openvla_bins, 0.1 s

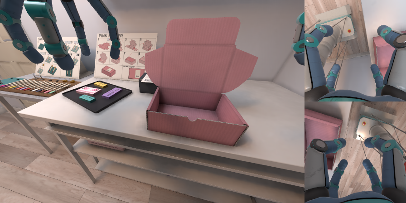R 211 -45 102, 0 84 54, -67 40 -63, 46, tips 0 -30 123, 30 0 123, 0 29 123, -30 0 123. L -119 -77 163, 0 85 53, -31 -51 80, 95, tips 0 54 123, 54 0 123, 0 -54 123, -54 0 123. Base. Head 12 32. Camera 1045, 0 -84 -54

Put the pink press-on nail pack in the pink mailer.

128 130 129 128 128 128 93 128 128 128 128 128 128 128 128 128 128 128 128 128 130 129 128 128 128 193 128 128 128 128 128 128 128 128 128 128 128 128 128 128 128 128 128
